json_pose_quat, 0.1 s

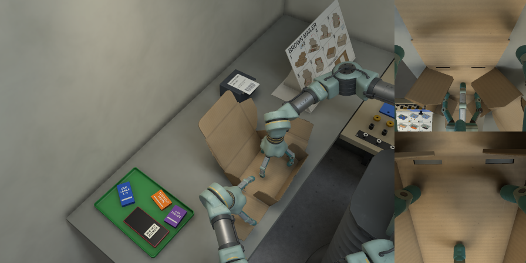R 516 -43 16, 0 0 -100, -86 50 0, 110, tips 0 -62 146, 55 31 145, -56 31 146. L 511 183 72, -1 -55 -84, 87 41 -28, 142, tips 0 82 147, 72 -41 147, -71 -41 146. Base. Camera 189 717 1208, 42 -47 -77, -80 -59 -8
{"right": {"position": [0.516, -0.043, 0.016], "rotation": [0.001, -0.498, 0.867, 0.002], "gripper": 0.110, "thumb": [0.000, -0.062, 0.146], "index": [0.055, 0.031, 0.145], "middle": [-0.056, 0.031, 0.146]}, "left": {"position": [0.511, 0.183, 0.072], "rotation": [0.138, 0.481, 0.829, -0.250], "gripper": 0.142, "thumb": [0.000, 0.082, 0.147], "index": [0.072, -0.041, 0.147], "middle": [-0.071, -0.041, 0.146]}, "base": [0.000, 0.000, 0.000]}

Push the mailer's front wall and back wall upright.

{"right": {"position": [0.513, -0.045, 0.000], "rotation": [-0.002, -0.500, 0.866, 0.001], "thumb": [0.000, -0.062, 0.147], "index": [0.054, 0.031, 0.147], "middle": [-0.055, 0.032, 0.146]}, "left": {"position": [0.511, 0.169, 0.076], "rotation": [0.225, 0.448, 0.769, -0.397], "index": [0.072, -0.041, 0.146]}}
